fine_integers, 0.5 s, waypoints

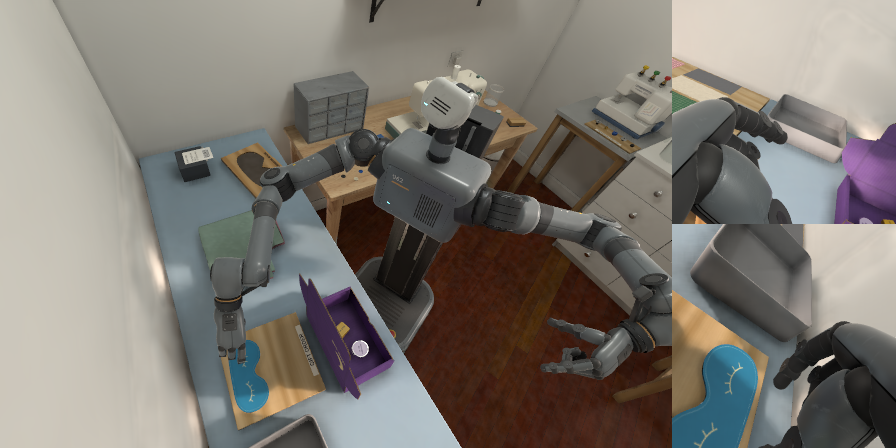R 727 -156 138, 15 -9 -98, 65 76 3, 32, tips 17 13 123, 27 80 125, 6 44 75, -13 40 67. L 340 445 345, 14 -79 -60, -98 -18 0, 71, tips 17 13 122, 29 -105 124, 6 -44 75, -13 -40 67. Base. Camera 842 189 1046, -53 -34 -78, -60 80 6
72672,-15585,13751,10348,27831,-499,3240,1684,1289,12349,2652,7962,12494,560,4395,7500,-1311,4031,6681,34006,44475,34497,18325,-15290,9150,7086,1688,1293,12186,2896,-10493,12351,560,-4394,7512,-1311,-4033,6698,0,0,0

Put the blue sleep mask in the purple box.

75108,-12783,7939,10898,27552,-549,3305,1686,1308,12346,2635,7982,12495,560,4392,7576,-1313,4048,6746,33982,44465,34513,18321,-15295,9153,7052,1684,1262,12196,2905,-10494,12350,560,-4402,7511,-1295,-3983,6708,-3,0,-2
